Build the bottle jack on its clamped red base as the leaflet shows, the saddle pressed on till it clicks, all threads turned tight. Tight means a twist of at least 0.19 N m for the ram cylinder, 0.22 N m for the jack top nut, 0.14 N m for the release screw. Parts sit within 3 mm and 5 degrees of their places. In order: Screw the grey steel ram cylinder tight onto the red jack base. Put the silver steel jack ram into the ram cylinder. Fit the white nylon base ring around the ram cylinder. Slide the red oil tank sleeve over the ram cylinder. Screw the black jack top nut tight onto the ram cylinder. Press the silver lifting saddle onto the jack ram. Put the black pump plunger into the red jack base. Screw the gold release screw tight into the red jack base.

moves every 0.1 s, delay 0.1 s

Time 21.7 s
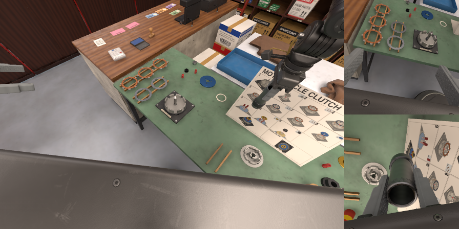C560 R592603330500600500542500591035e635517284 L390573323561553559572495430110e348528220

B500500422
B500500419
B500500417
B500500417
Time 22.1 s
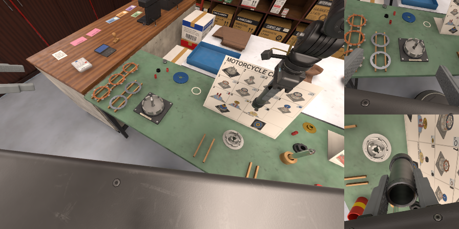C560 R592603330500600500542500591035e635517284 L390573323561553559572495430110e348528221

B500500415
R500498499 B500500415
B500500416
B500500417
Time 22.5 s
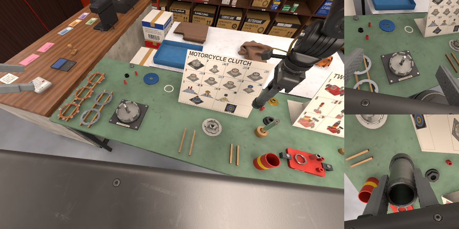C560 R592603330500600500542500591035e635517283 L390573323561553559572495430110e348528221

B500500418
B500500418
B500500421
B500500424
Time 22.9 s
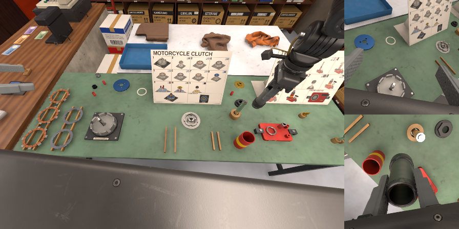C560 R592603330500600500542500591035e635517284 L390573323561553559572495430110e348528221

B500500428
B500500430
B500500435
B500500439
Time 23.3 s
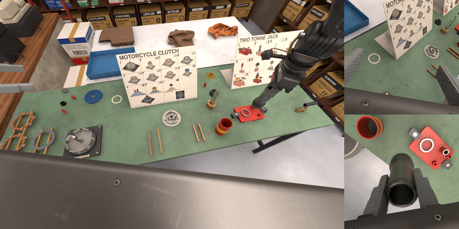C560 R592603330500600500542500591035e634517284 L390573323561553559572495430110e348528220

B500500444
B500500448
R499499500 B500500454
L499500499 B500500459
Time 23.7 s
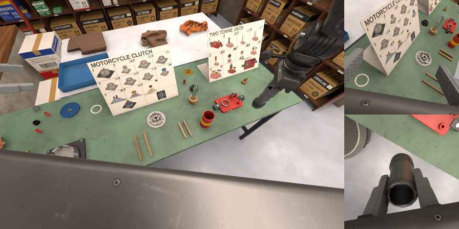C560 R592603330500600500542500591035e634517286 L390573323561553559572495430110e348528218

B500500465
R499498500 L499500499 B500500471
B500500477
B500500482
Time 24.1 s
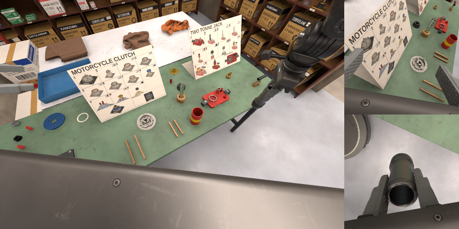C560 R592603330500600500542500591035e633517287 L390573323561553559572495430110e348528217

R499498500 L499500498 B500500489
B500500495
hold
L499500500
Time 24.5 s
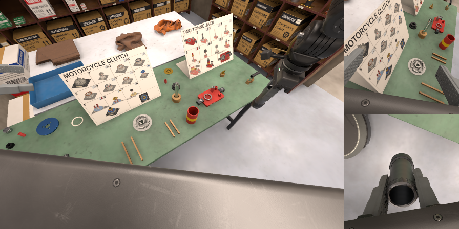C560 R592603331500600500542500591035e632517288 L390573322561553559572495430110e348528215

hold
hold
hold
R491507511500494500500
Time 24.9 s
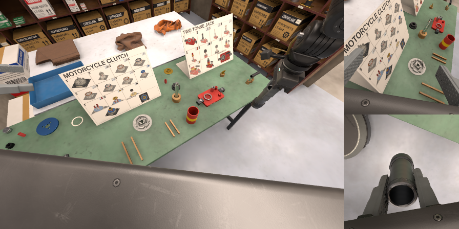C560 R592603331500600500542500591035e632517288 L390573323561553559572495430110e348528216

R482516523500488500500
R473524535500482500500
R469528541500479500500
R466531543500478500500
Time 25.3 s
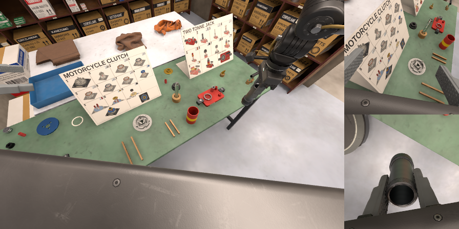C560 R582613343500600499520501598035e621521301 L390573323561553559572495430110e349528215

R467531543501478500500
R467531543501477500500
R467531543501477500500
R466531543501478500500
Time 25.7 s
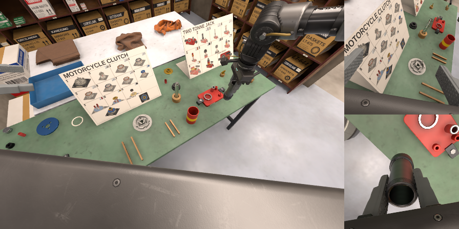C560 R569626361500600499489500599035e602530315 L390573323561553559572495430110e348528216

R468532541501479500500
R475530533501483500500
R484526521501489500500
R493515510501494500500
